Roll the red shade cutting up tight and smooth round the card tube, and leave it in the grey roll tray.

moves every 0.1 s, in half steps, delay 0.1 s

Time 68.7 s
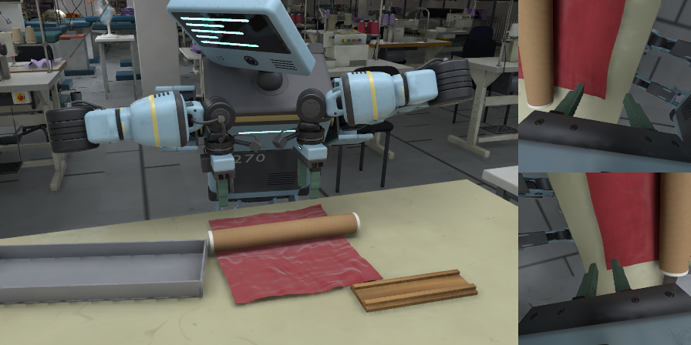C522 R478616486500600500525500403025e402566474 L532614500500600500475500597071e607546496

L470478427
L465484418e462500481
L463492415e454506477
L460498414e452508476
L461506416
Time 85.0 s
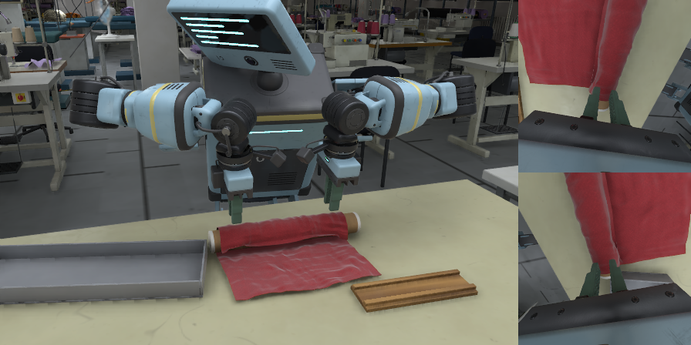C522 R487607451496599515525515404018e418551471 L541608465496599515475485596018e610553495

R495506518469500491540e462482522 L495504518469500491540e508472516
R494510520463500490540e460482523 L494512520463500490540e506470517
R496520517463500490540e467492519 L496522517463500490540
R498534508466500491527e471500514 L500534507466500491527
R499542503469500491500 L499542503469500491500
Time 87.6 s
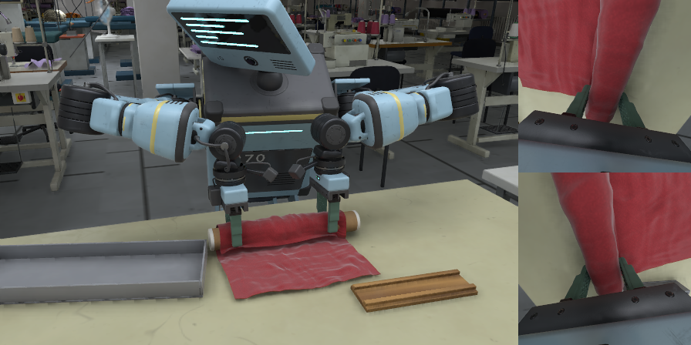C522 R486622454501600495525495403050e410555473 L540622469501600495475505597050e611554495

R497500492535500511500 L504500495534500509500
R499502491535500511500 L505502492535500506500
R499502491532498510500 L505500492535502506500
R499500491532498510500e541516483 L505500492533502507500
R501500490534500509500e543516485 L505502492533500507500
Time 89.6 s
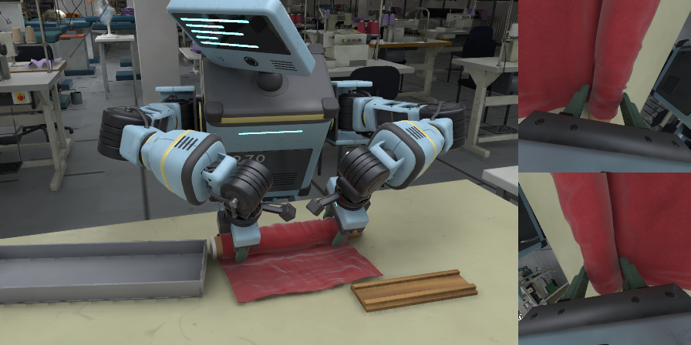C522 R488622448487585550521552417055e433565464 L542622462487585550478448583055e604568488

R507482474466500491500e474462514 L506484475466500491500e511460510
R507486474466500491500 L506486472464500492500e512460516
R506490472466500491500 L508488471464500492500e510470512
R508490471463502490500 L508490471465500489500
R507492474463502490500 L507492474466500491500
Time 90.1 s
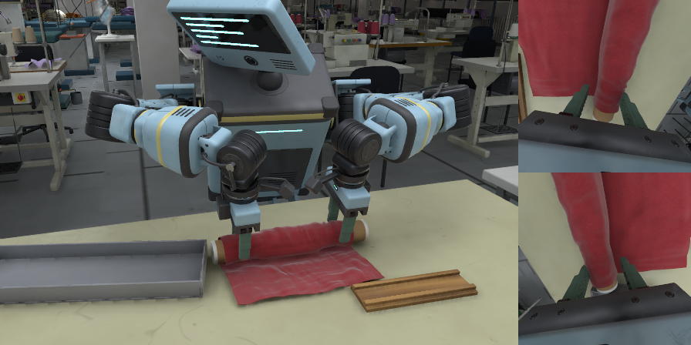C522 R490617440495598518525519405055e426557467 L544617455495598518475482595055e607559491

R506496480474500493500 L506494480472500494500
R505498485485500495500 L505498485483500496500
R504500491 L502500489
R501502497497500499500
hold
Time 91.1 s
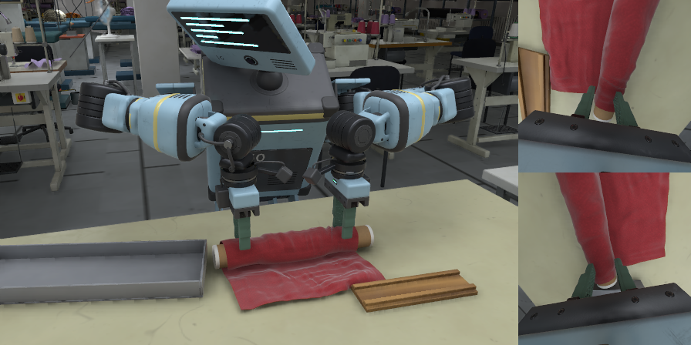C522 R491613437500600500525500403029e421553469 L545615450500600501475499597027e608555493

R489500538
R490510537
R494518520
R499526503 L501506497
R505518482 L505506482
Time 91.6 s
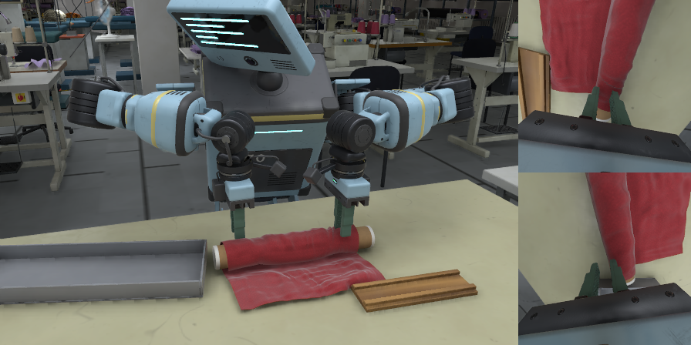C522 R489615445500600500525500403020e417551471 L545615450500600500475500597021e608555493

R510506463 L510504470
R515510448e530508488 L504490483
R516510440e538510485 L497480507
R516510440e540516484 L493496523
R518512439e543518485 L497522521
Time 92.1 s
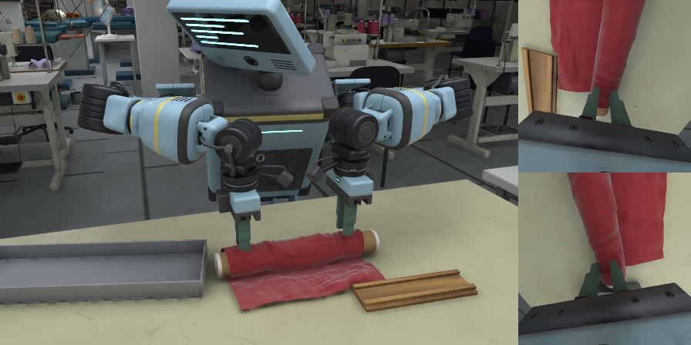C522 R491615435500600499525499403020e423553469 L546613448500600500475499597020e607555493

R517510437e545518486 L504522491
R518504439e546512490 L511506458
R523488454496500498500 L515504441500500500500
R535470473491500496500 L515502438
R557470500480500494500 L514502439
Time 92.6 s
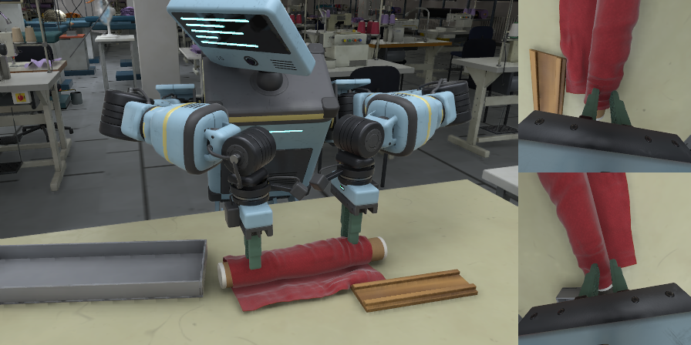C522 R497613419500600498525498403020e434556466 L548616441500600500475500597020e606557491

R572488521472500494500 L515502441e472504485
R579498528471502492500 L513504446
R579500528470502490500e529474508 L511504453
R574500527471500492500 L509504466
R565498525477500493500 L505504478
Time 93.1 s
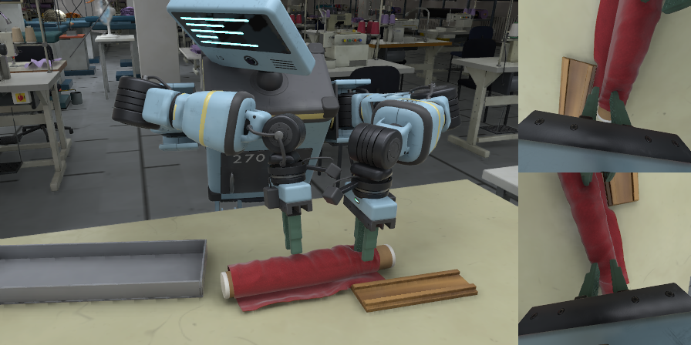C522 R517610424507596472524472407020e441550467 L551615427500600500475500597020e599558487

R540500515485500495500 L501504487
hold
R499500498
hold
R500500500500500500540
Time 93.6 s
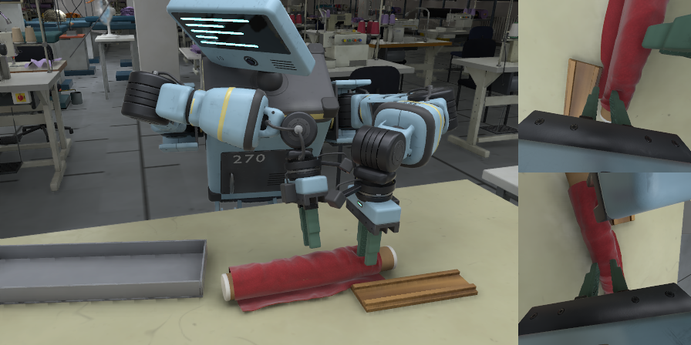C522 R524610427510593464523462410020e446548468 L552615425500600500475500597020e597559486

R500502500500498500540
R499504498497496499540
R499508498496494498529
R499512498496494498500
R502524492
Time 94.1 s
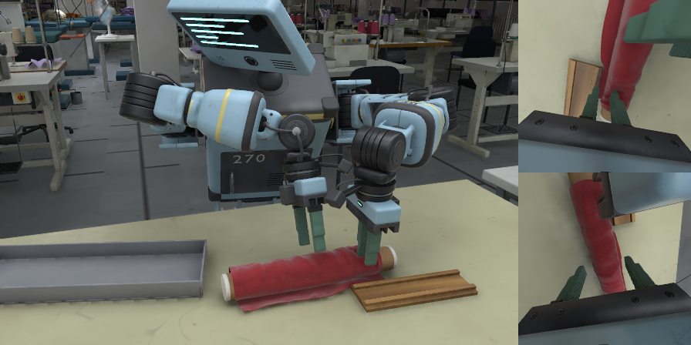C522 R524611427512592462526460412070e445548468 L552615425500600500475500597020e597559486

R505534485
R505540482
R506540484e516516495
R506534487e512512497
R502524489
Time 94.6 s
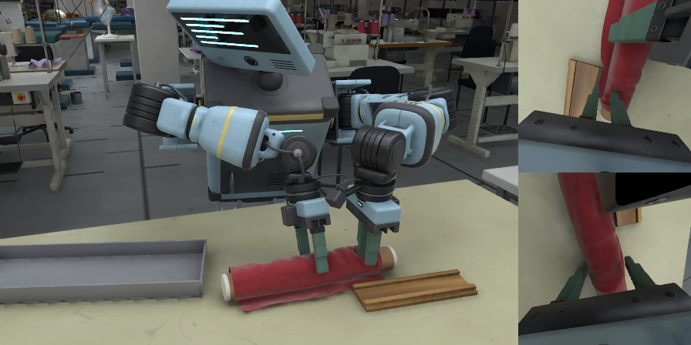C522 R525620423512592462527460412070e447553466 L552615425500600500475500597020e597559486

R500514493
R501504497
hold
hold
R500502500500500500472
hold
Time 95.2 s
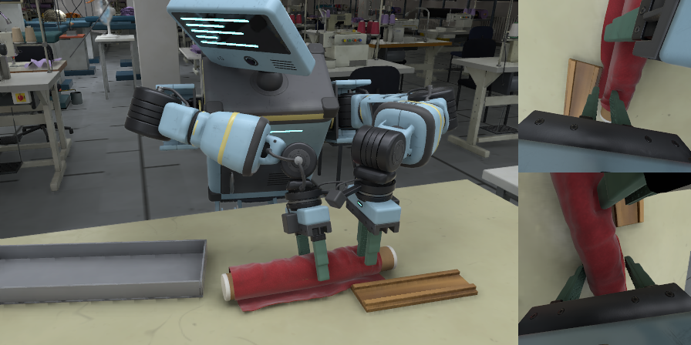C522 R526623422512592462527460412070e448555466 L552615425500600500475500597020e597559486

hold
hold
R500500500
hold
R500498500 L498486501
R500496500 L498456501
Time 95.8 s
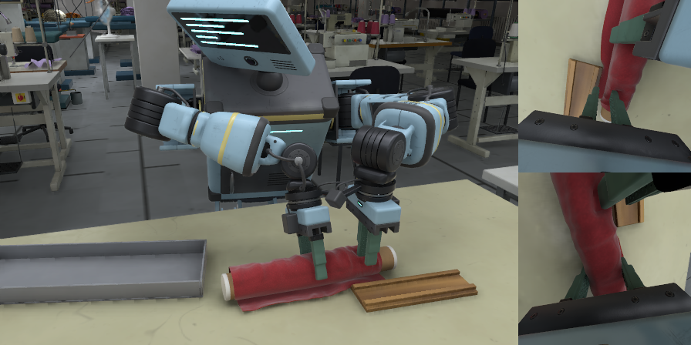C522 R526623422512592462527460413051e448555466 L552615425500600500475500597020e597559486

R500480500503502501500 L514438508
R500456500506502501500 L540440522
R497432502511504502500 L558456532
R489412505519506504500 L562470534
R466416503522506505500e489468512 L547484525
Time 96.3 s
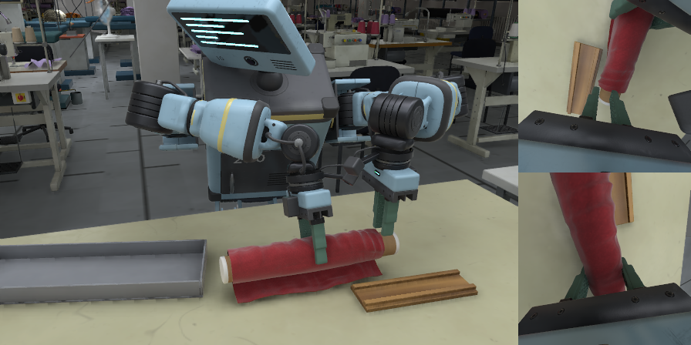C522 R525611422510594468525466409051e448552466 L561602430500600500475500597020e604553491

R432440498521506503500e460474509 L521494510
R408466492518506503500e440490502 L504500502
R395486491518506503500e428500503
R394496494517506504500e428504506
R396498493515506505500e432506508
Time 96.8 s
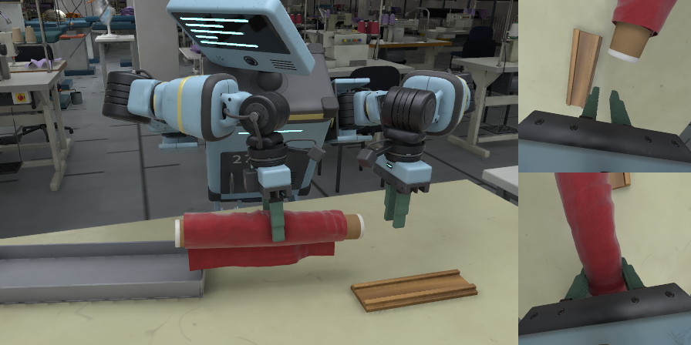C522 R503600421506599486520485403051e436548468 L565600432500600500475500597020e609553495

R396500493515506505500e435508510
R394500494517504504500e435512513
R394498494517504504500e440512514
R396498493515506505500e449510513
R396498493515506505500e453508516
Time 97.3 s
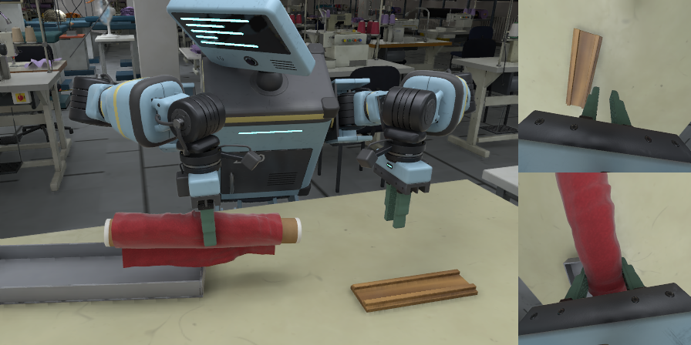C522 R474600420502600501515500401051e418550471 L565600432500600500475500597020e609553495

R393498492515506502500e456506516
R393496492515506502500
R396498493515504505500
R396500493515504505500
R396498493515506505500e481508507
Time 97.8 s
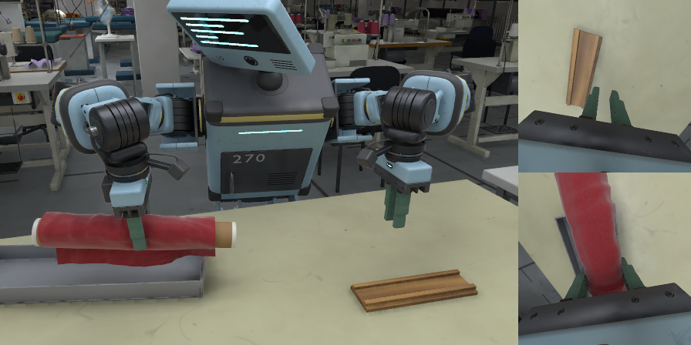C522 R445599418500599516510515402051e406553475 L565600432500600500475500597020e609552495

R406496493514506503500e489504505
R423496494511504502500e496504500
R448500497507502503500e497504499
R480500498e500498500
R497498499501500502500e503500498
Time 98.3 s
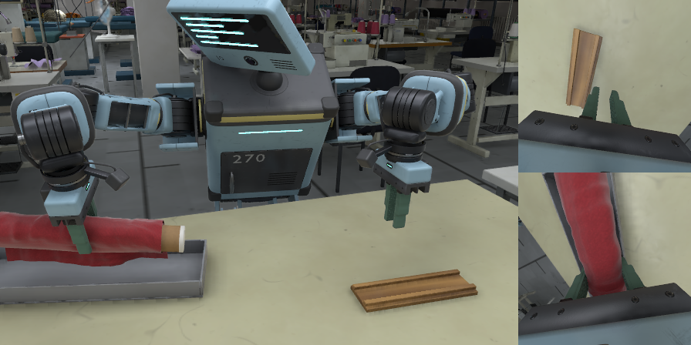C522 R424599417499597526505526404051e403555476 L565600432500600500475500597020e609552495

Re505498497
hold
hold
R500500500
hold
R498514501504500500500
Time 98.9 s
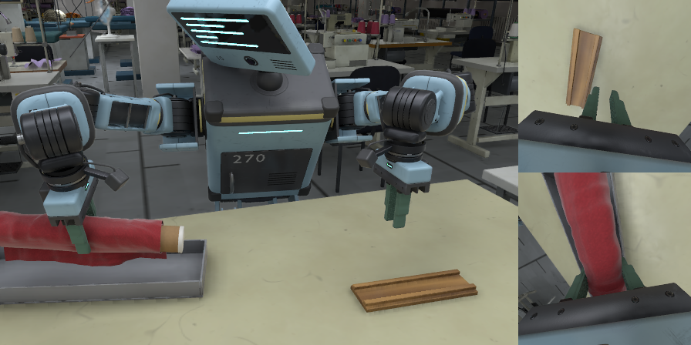C522 R424598417498597526505526404051e403555476 L565600432500600500475500597020e609553495

R495534503513500501500
R493554507522500501500
R491566513526500500500
R492564529525500503500
R493550552523500502500
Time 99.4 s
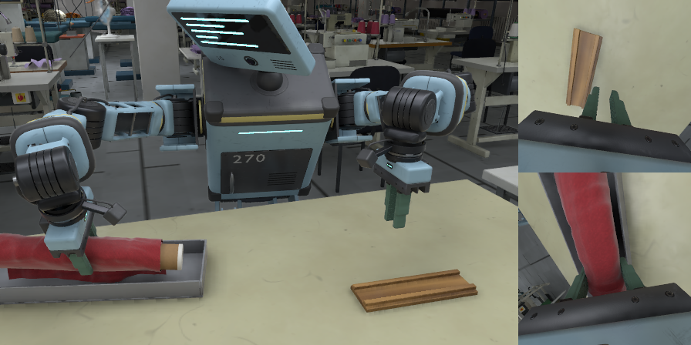C522 R423611420498591542505542409051e407562472 L565600432500600500475500597020e609553495

R495534560517498501500e458510520
R497522554e458502527
R499516543503500501500e466500524
R497514533
R497512525
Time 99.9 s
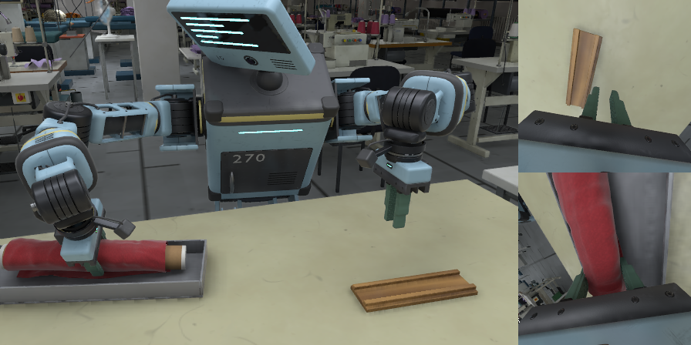C522 R422619433497586551505551414051e398565477 L565600432500600500475500597020e609552495

R498510523
R501508516
hold
hold
R500500500500500500510
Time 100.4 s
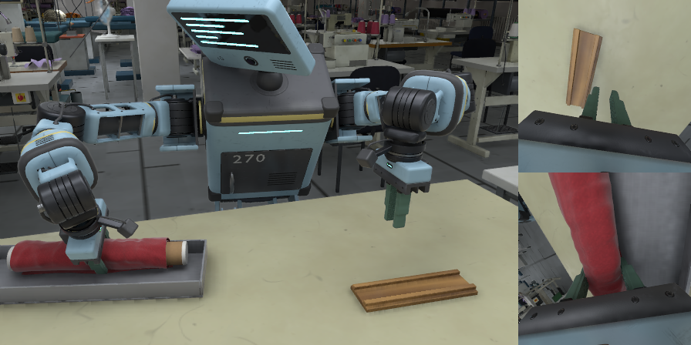C522 R422622438497586551505551414051e393566480 L565600432500600500475500597020e609553495

hold
hold
hold
hold
R498492497
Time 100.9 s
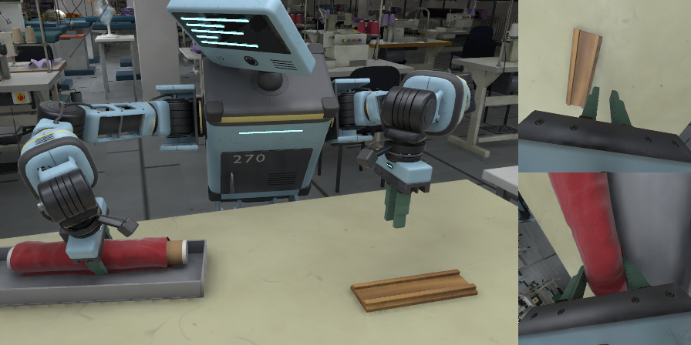C522 R422621438497586551505551414060e393566480 L565600432500600500475500597020e609553495

R497476492
R500452488497500499500
R502432485491500501500
R502428485481500500500e494462516
R500432488470500498500e478460528
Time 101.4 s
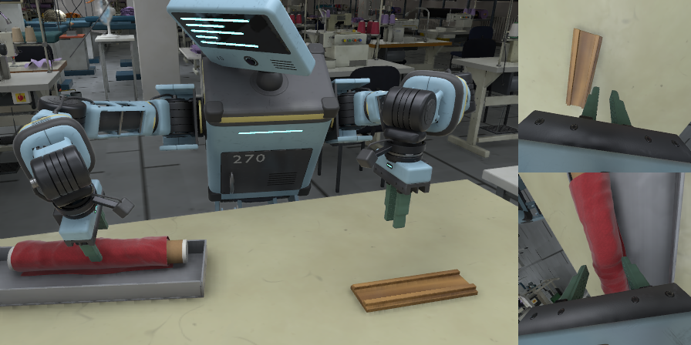C522 R422609435497588547505547412061e394562480 L565600432500600500475500597020e609553495

R500446493470500498500
R500462496476500499500
R500480496487500499500
hold
hold
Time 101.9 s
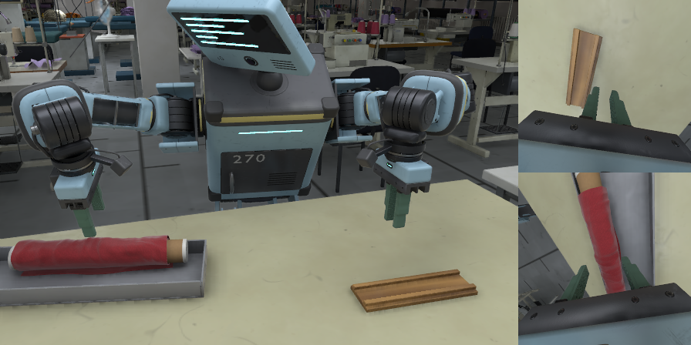C522 R422599433499596528506528404061e389556486 L565600432500600500475500597020e609553495

R500500500
hold
hold
hold
hold
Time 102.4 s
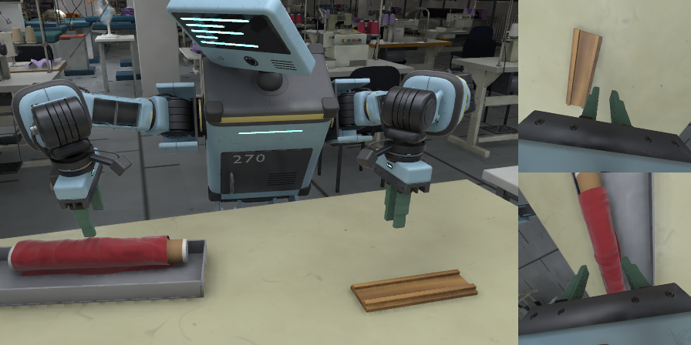C522 R422599433499596528506528404061e389556486 L565600432500600500475500597020e609553495

hold
hold
hold
hold
hold
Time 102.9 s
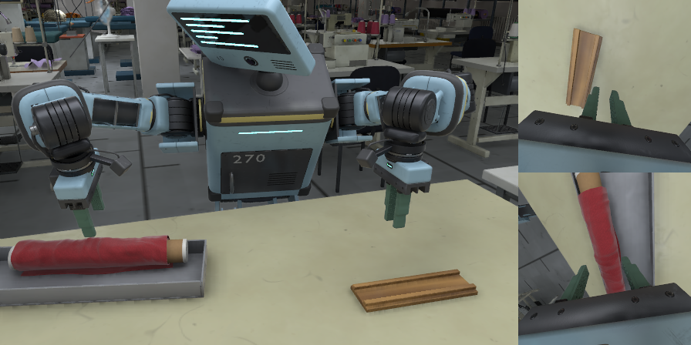C522 R422599433499596528506528404061e389556486 L565600432500600500475500597020e609553495

done
